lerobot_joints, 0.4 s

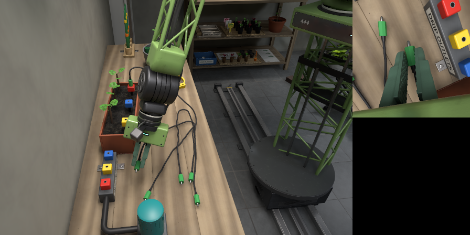R joints 1 64 95 111 7 19, 1008 2 68, 40 10 -91, 72 -65 25, 13. Torso joints 883. Base. Camera 1237 485 646, -48 -63 -61, -80 60 0
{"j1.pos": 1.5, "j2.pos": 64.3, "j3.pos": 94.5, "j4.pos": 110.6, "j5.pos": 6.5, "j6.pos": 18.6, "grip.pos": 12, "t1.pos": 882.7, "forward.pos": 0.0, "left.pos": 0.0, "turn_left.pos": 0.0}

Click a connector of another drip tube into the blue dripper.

{"j1.pos": 1.7, "j2.pos": 61.3, "j3.pos": 97.5, "j4.pos": 106.4, "j5.pos": -5.4, "j6.pos": 9.2, "grip.pos": 0, "t1.pos": 882.7, "forward.pos": 0.0, "left.pos": 0.0, "turn_left.pos": 0.0}
